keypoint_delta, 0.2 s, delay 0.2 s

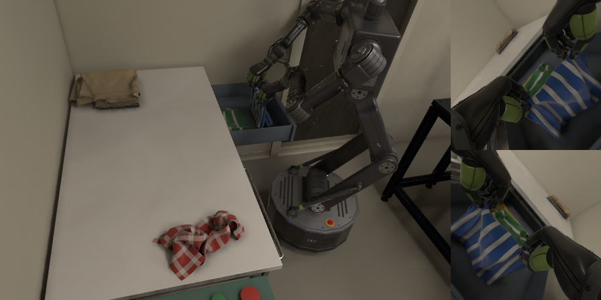R 222 978 1633, -17 98 -5, -82 -17 -54, 0, tips 18 45 122, 20 60 126, 4 57 125, -13 52 122, -28 54 109. L 261 978 1479, -17 98 -5, 98 17 -5, 0, tips 16 -43 122, 22 -58 125, 5 -58 124, -13 -54 122, -27 -56 109. Base. Camera 1759, 4 66 75, 100 -6 0

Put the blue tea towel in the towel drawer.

R465503490499499500499499500t499514494i500487496m500494497r500500500l500500500 L464503490500500500500500500t501486494i499511496m499504498r500500500 B500500500
